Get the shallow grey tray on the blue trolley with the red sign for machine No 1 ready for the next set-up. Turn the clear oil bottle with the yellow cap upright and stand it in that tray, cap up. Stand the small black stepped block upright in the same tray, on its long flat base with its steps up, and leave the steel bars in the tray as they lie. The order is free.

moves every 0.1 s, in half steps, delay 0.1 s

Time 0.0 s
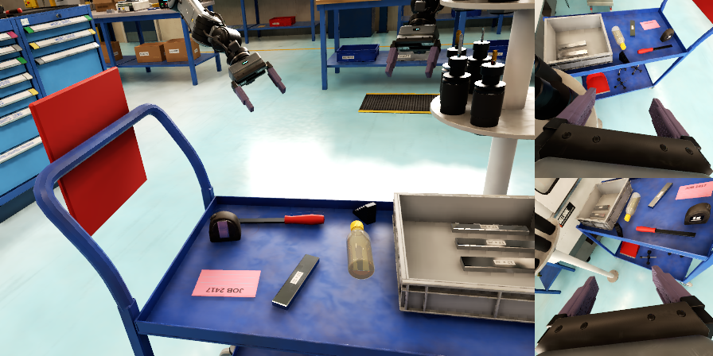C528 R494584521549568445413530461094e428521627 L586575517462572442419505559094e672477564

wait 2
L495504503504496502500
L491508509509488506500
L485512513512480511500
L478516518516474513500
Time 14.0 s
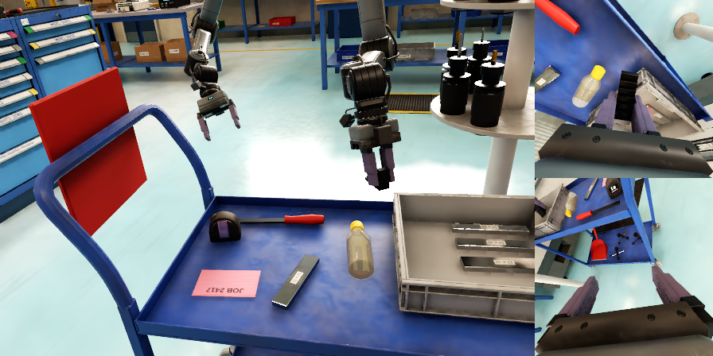C528 R455616551524568430405530497094e435553673 L554613443509595471596499528029e574567546

L553498423500546500500
L555512425500548500500
L553524426497546500500
L544538437496540501500
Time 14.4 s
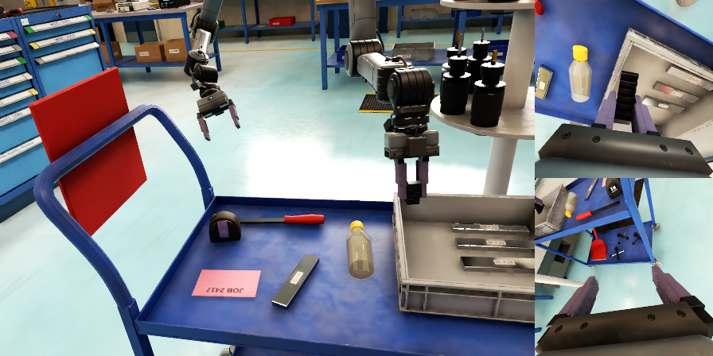C528 R455616551524568430405530497094e435553673 L566615426498595470600500494029e562566535

L534548451497534500500
L523556467497520500500
L515556480497508500500
L509552489
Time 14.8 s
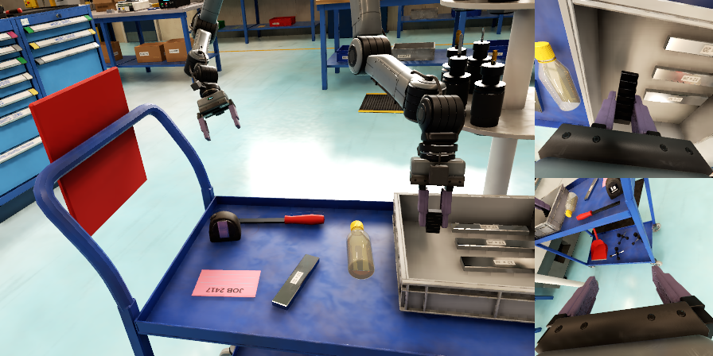C528 R455616550524568430405530497094e435553673 L572626417491595469596500474029e563561523

L505544494
L504536495
L503530498
L502520499
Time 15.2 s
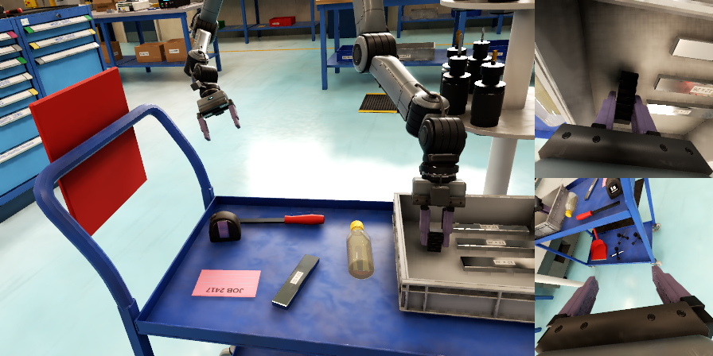C528 R455616551524568430405530497094e435553673 L573636416491595469596500473029e565559519

L503512500
L502506499
hold
L500500500
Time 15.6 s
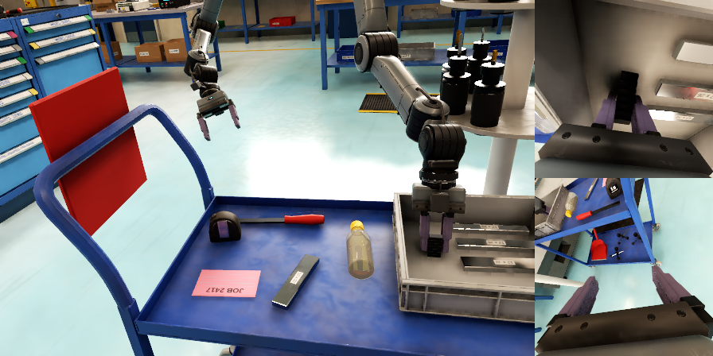C528 R455616550524568430405530497094e435553673 L573639416491595469596500473029e566559518

hold
L500502500500500500527
hold
hold
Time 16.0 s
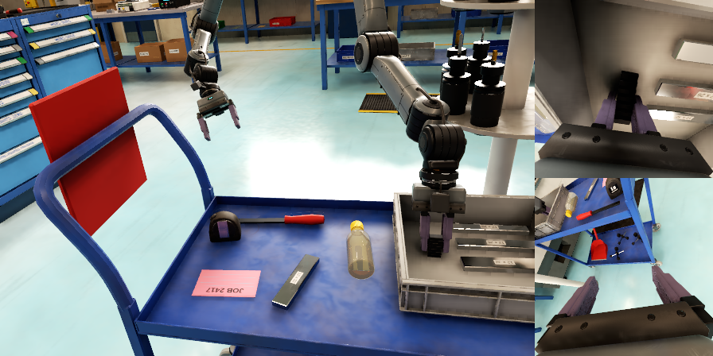C528 R455616550524568430405530497094e435553673 L573639416491595469596500473029e566559518

hold
hold
hold
L500496500
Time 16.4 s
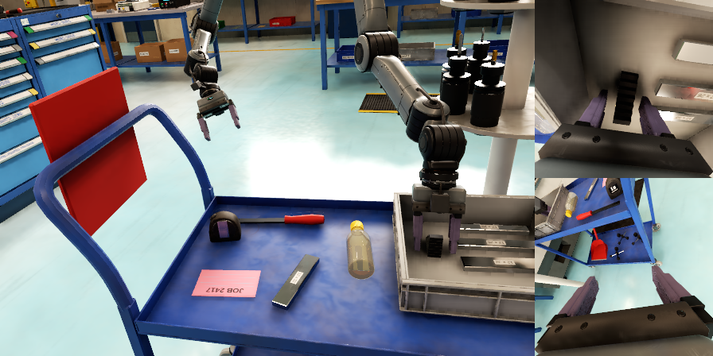C528 R455616550524568430405530497094e435553673 L573639416492595469596500473056e566559518

L501480504
L502460506
L499438508
L495420511
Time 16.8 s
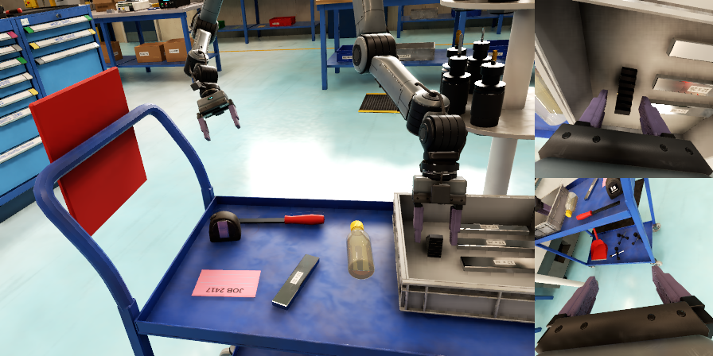C528 R455617550524568430405530497094e435553673 L573633417492595469596500473056e565560520

L483412514
L467416516500496500500
L439440518498492501500
L418468519498490501524
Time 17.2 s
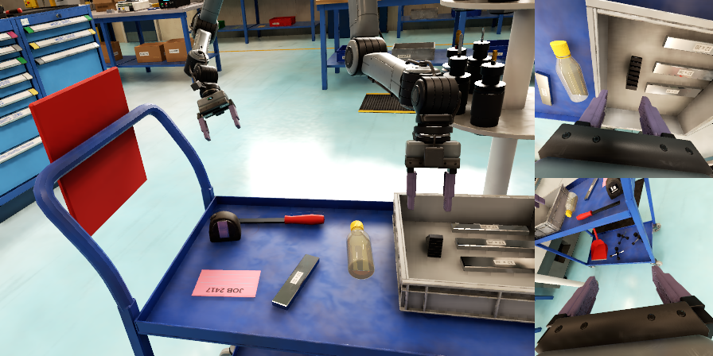C528 R455617550524568430405530497094e435553673 L568614420492594468597500475056e561563526

L408500518498490501500
L407522514497490502500
L414536509496490501500
L424540510497492500500
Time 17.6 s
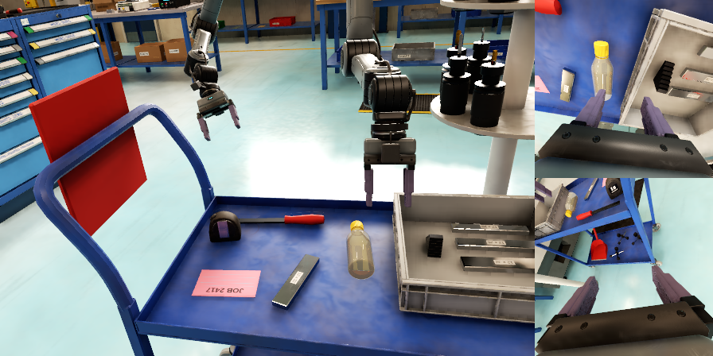C528 R455617550524568430405530497094e435553673 L548615423494594466599500483070e558565532

L441536507498496501500
L456526504
L477514502
L493506500500500500500
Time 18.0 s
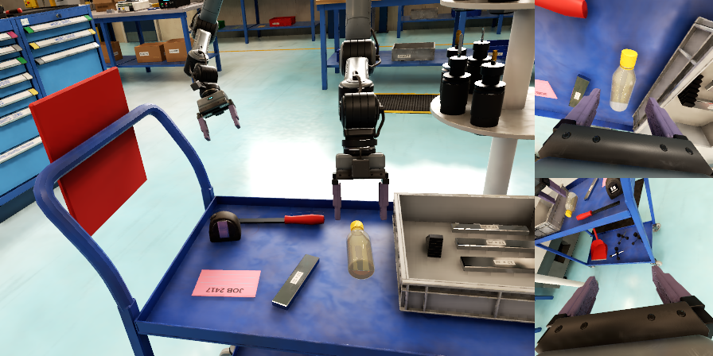C528 R455616550524568430405530497094e435553673 L536622424495593464599500486080e557565533

hold
hold
L502520496
L501540492
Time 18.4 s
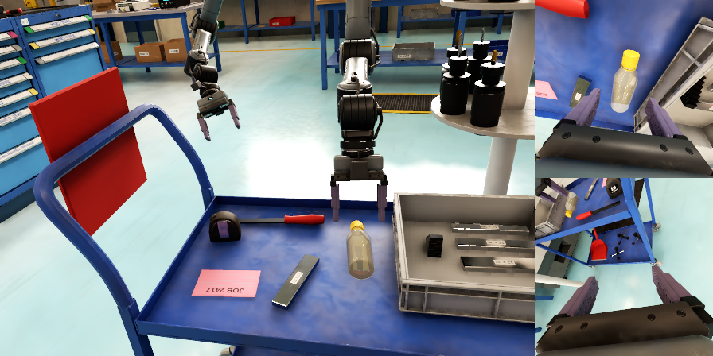C528 R455616550524568430405530497094e435553673 L536623424495593464599500486080e557565532

L500546490500498500500
L500544490
L501540492
L501532494
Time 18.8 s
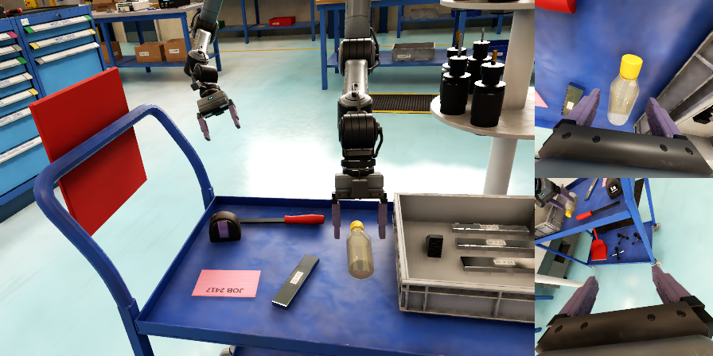C528 R455616550524568430405530497094e435553673 L537633422495593465599500487080e556563529

L499524496
L498520497
hold
hold
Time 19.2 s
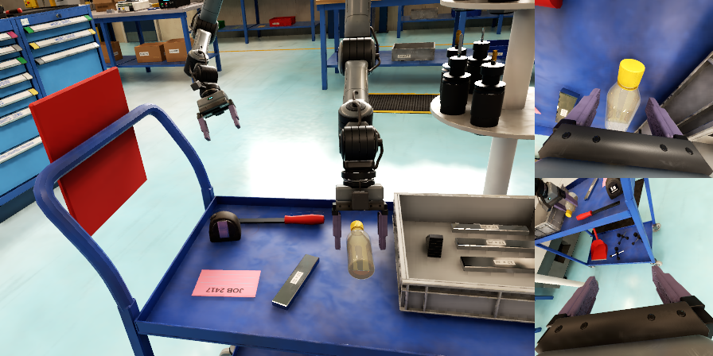C528 R455616550524568430405530497094e435553673 L536639421495593465599500487080e555562526

L500500500
hold
L500500500500500500460
L500500500500500500460
L500500500500500500460
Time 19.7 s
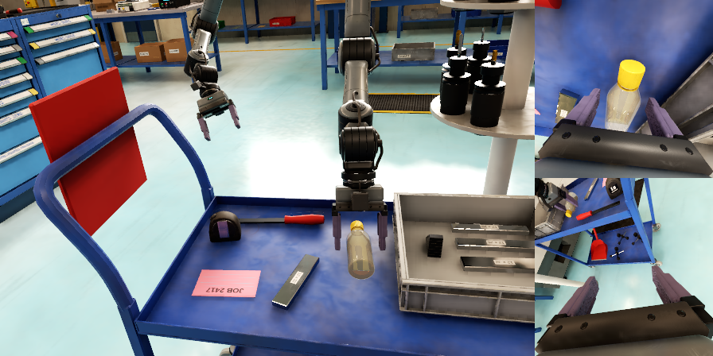C528 R455616550524568430405530497094e435553673 L536639421495593464599500487080e555562526

hold
L500500500500500500460
L500500500500500500460
L500500500500500500460
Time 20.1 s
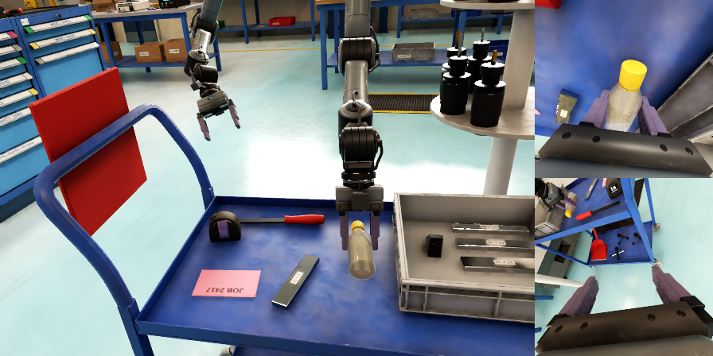C528 R455616550524568430405530497094e435553673 L536639421495593464599500487050e555562526

L500500500500500500490
L500496500500500500490
L500480500500500500490
L499460498
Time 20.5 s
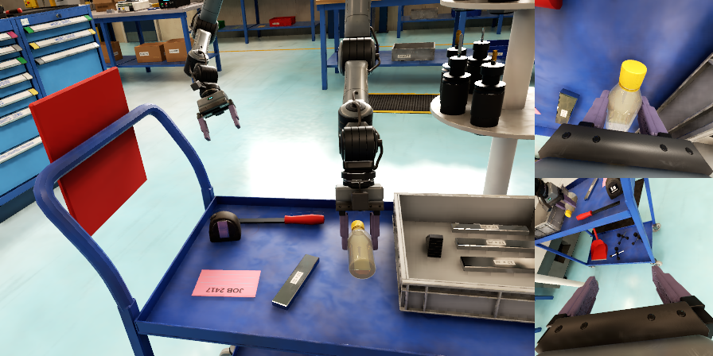C528 R455616550524568430405530497094e435553673 L536638421495593465599500487050e555562526

L499436498
L502420499
L502424499
L500442500
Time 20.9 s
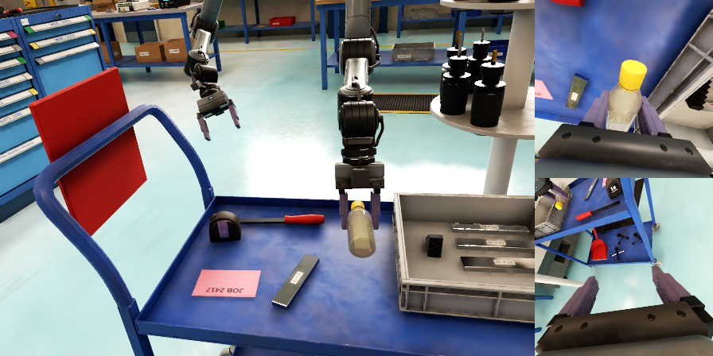C528 R455616551524568430405530497094e435553673 L536623421495593464599500487050e556563529

L500468500
hold
L500498500500502500500
hold
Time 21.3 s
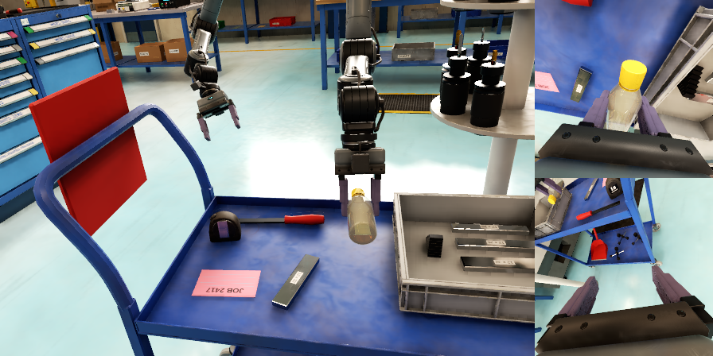C528 R455616550524568430405530497094e435553673 L536618421495593465599500486050e556564530

hold
L514490488497484507500
L528482478493468515500
L532480475489454522500
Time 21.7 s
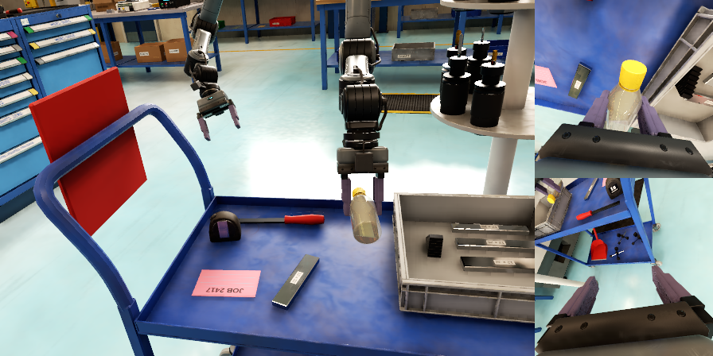C528 R455616551524568430405530497094e435553673 L538616420495593463600503494050e556564529

L527482479487442526500
L521484481485438530500
L519486482485440535500
L521486481487442536500
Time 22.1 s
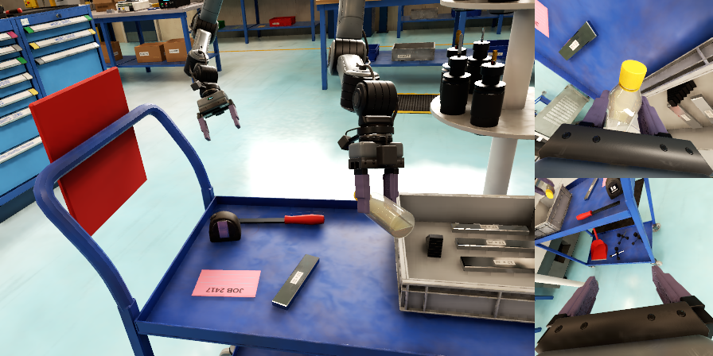C528 R455616551524568430405530497094e435553673 L544613415493587451590526534050e549563532

L522484479488442538500
L521484481488442538500
L522486482487444541500
L522488482487446544500
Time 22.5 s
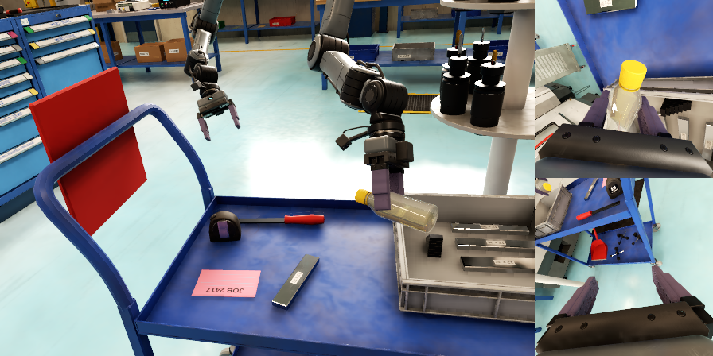C528 R455616550524568430405530497094e435553673 L549610411493580440556553564050e537560532

L522488482488448545500
L522486479487450548500
L522488479487452548500
L522490482489454550500
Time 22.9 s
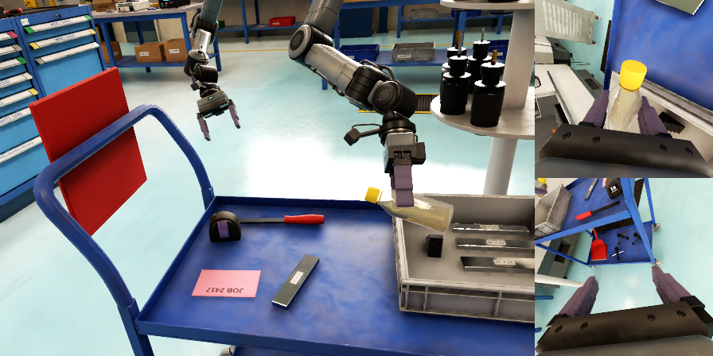C528 R455616550524568430405530497094e435553673 L554607407491570429506571570050e525554528

L522490482488454552500
L523490481488456555500
L525490480488458555500
L523492481488460555500
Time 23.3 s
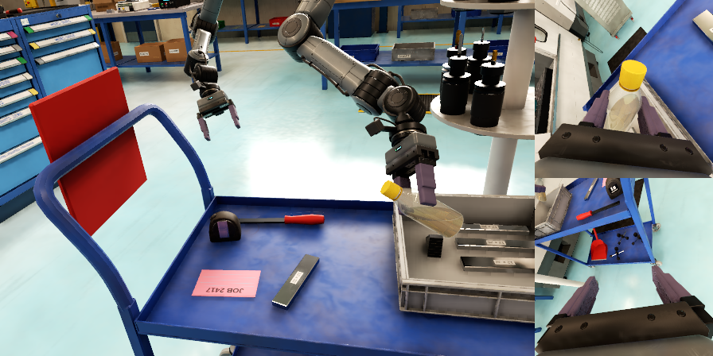C528 R455616551524568430405530497094e435553673 L559605403491559420454568556050e518546521

L523494481489462557500
L522498482490464559500
L525500483488466560500
L525504483489470561500
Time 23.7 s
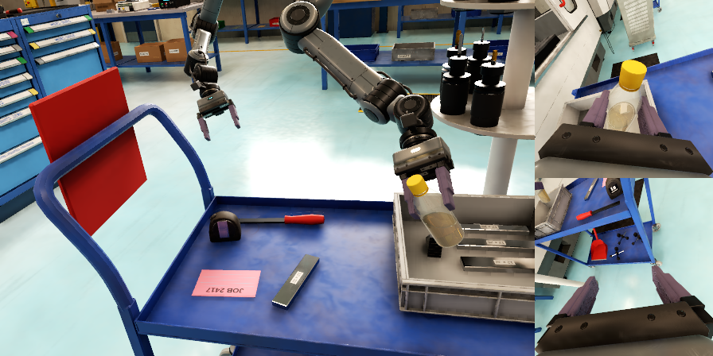C528 R455616550524568430405530497094e435553673 L564604399491548413415542532050e518538510

L525510483489472561500
L526526482491478550500
L525542480494486536500e566526483
L522550487498492518500e564542501
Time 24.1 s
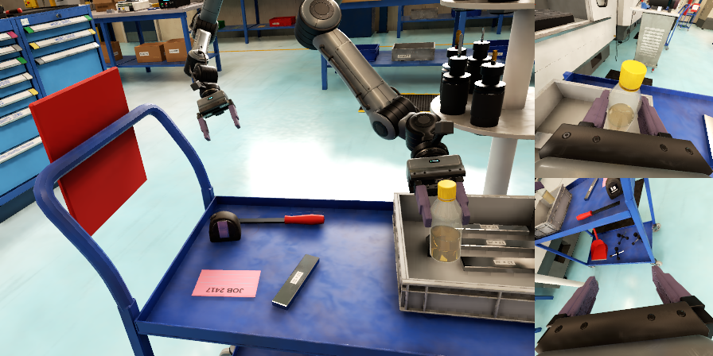C528 R455616550524568430405530497094e435553673 L569609394490537408401505513050e527535500

L514552495
L504546499500500500500
L500538500e538528512
L500526500e529524514
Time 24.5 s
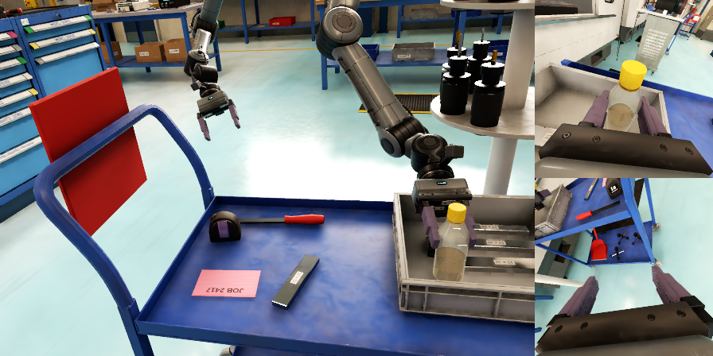C528 R455616550524568430405530497094e435553673 L572619393491535407401500510050e540542501

L501518502e520516511
L498508501
L498504501
hold
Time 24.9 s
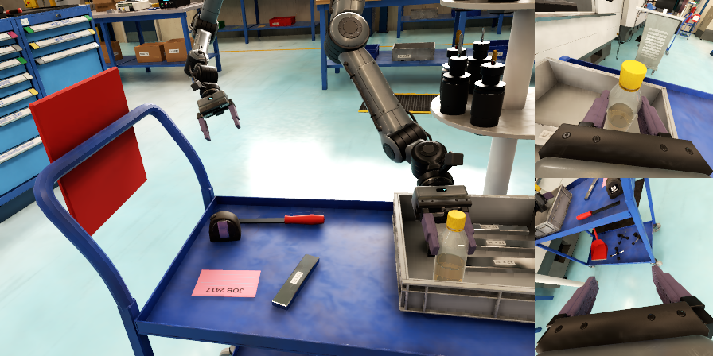C528 R455616550524568430405530497094e435553673 L572622393490535407401500510050e544546503

hold
L500500500
hold
hold
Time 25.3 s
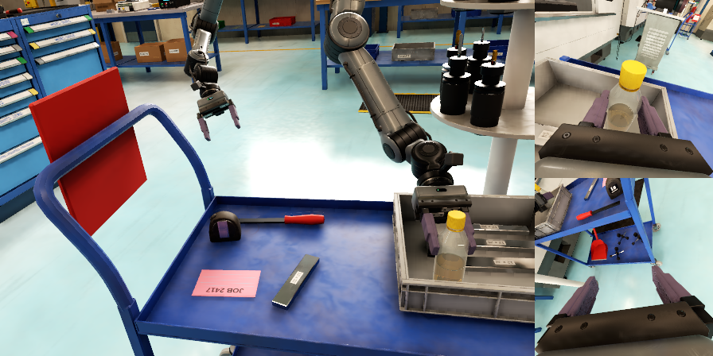C528 R455617550524568430405530497094e435553673 L572622393490536407401500510050e544546503

hold
L500500500500500500530
hold
hold
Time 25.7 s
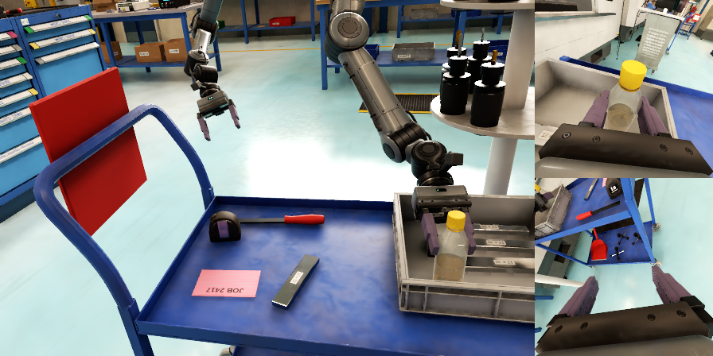C528 R455616550524568430405530497094e435553673 L572622393490536407401500510050e544546503

hold
hold
hold
L500500503
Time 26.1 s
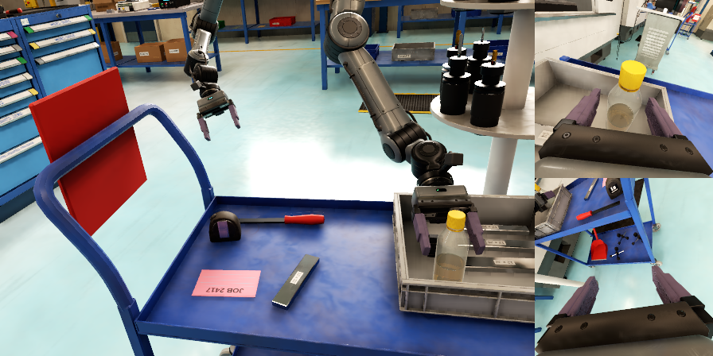C528 R455616550524568430405530497094e435553673 L572622393490536407401500510080e544546503

L501488509
L501470519
L500448527
L503430535
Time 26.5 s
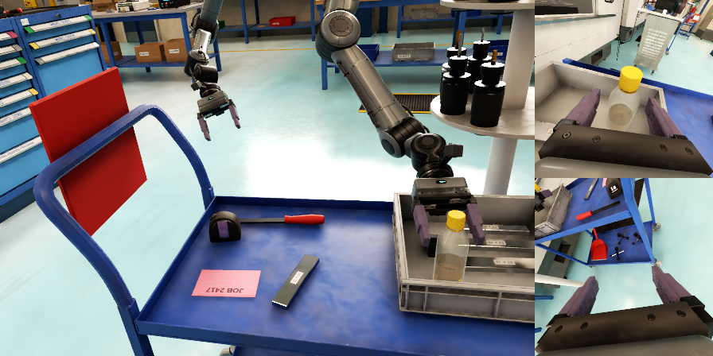C528 R455617550524568430405530497094e435553673 L572617396490536407401500510080e539544504

L504416541
L506410543
L506412543
L504416541
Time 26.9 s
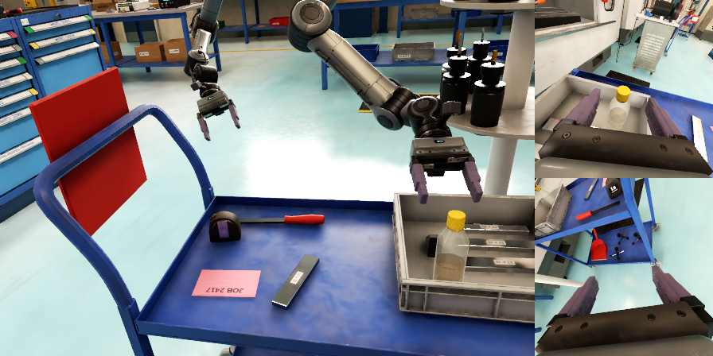C528 R455617550524568430405530497094e435553673 L573599405490536407401500510080e523537505

L504432534
L503448525
L502470513
L501490504
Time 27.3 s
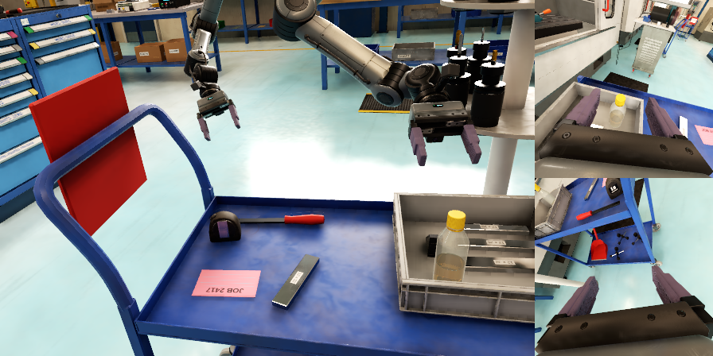C528 R455616550524568430405530497094e435553673 L574585412491536407401500510080e514530506

hold
hold
hold
hold
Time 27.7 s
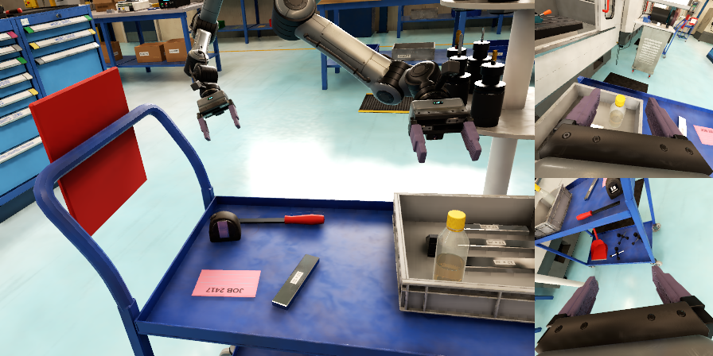C528 R455616550524568430405530497094e435553673 L574585412490536407401500510080e514529506

hold
hold
hold
hold
